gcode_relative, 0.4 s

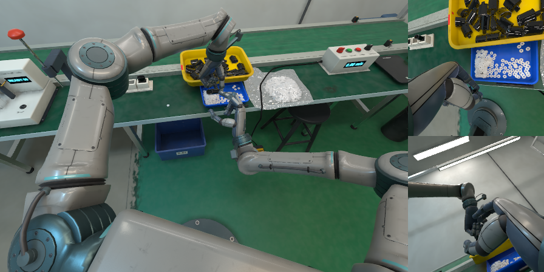R 517 86 155, 38 92 7, 67 -33 66, 54, tips 15 13 122, 24 81 123, 6 82 123, -9 32 78, -19 32 70. L 622 101 118, -29 -48 -83, -35 -76 55, 0, tips 15 -41 121, 16 -63 122, 7 -33 70, -8 -29 64, -17 -31 57. Camera 117 19 572, 52 15 -84, 28 -96 0

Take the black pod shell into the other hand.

T1 G91 G1 X0.0 Y0.0 Z0.0 A0.0 B0.0 C0.0 S53.6
T2 G91 G1 X-23.2 Y13.3 Z8.9 A-5.4 B14.5 C14.7 S0.5
T2 M100 (thumb) -0.3 2.8 1.7
T2 M100 (index) 0.0 -1.5 0.5
